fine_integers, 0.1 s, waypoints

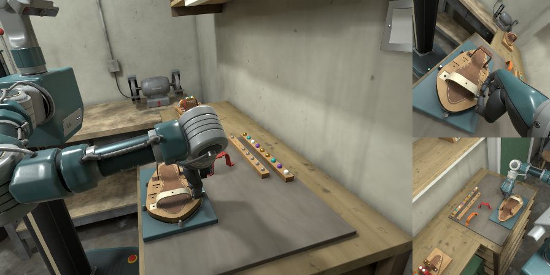R 514 -294 54, 1 1 -100, -23 97 1, 4, tips 17 33 106, 19 58 107, 7 45 63, -10 43 56, -22 42 51. Base. Camera 559 -780 415, -1 91 -41, 100 -3 -8
51371,-29395,5401,-3669,31041,132,391,1684,3278,10580,1874,5846,10732,688,4493,6267,-1002,4319,5617,-2168,4168,5109,0,0,0

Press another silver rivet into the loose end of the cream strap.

51978,-28292,9660,-2074,31191,142,708,1684,3120,10584,1778,6140,10736,638,4323,7049,-1000,4152,6142,-2122,3953,5481,-38,-74,-5
